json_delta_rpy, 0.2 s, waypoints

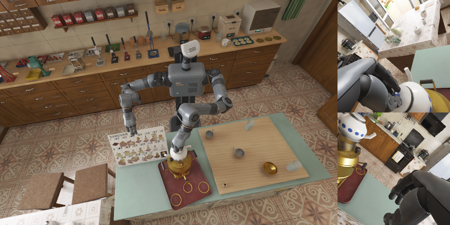R 504 -372 344, 18 3 -98, 97 17 18, 28, tips 17 25 123, 26 69 125, 6 69 124, -13 40 66. L 662 -81 415, 4 1 -100, -81 58 -3, 6, tips 16 -34 123, 24 -56 124, 6 -57 125, -14 -43 56. Base. Camera 1034 -65 1238, -60 -7 -80, -1 100 -8

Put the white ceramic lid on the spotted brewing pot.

{"right": {"position": {"x": -0.3, "y": -0.1, "z": -0.2}, "thumb": {"thumb_x": 0.1, "thumb_y": 0.1, "thumb_z": 0.0}, "index": {"index_x": 0.0, "index_y": -0.8, "index_z": -0.4}, "middle": {"middle_x": 0.0, "middle_y": 0.2, "middle_z": 0.1}, "ring": {"ring_x": -0.1, "ring_y": 0.0, "ring_z": -0.7}}, "left": {"position": {"x": 0.2, "y": -0.2, "z": -6.2}, "grip": 0.00, "thumb": {"thumb_x": -0.4, "thumb_y": -15.0, "thumb_z": -5.0}, "index": {"index_x": 0.0, "index_y": 6.0, "index_z": -2.1}, "middle": {"middle_x": 0.0, "middle_y": 11.0, "middle_z": -5.8}, "ring": {"ring_x": 0.1, "ring_y": 0.0, "ring_z": -0.1}}}
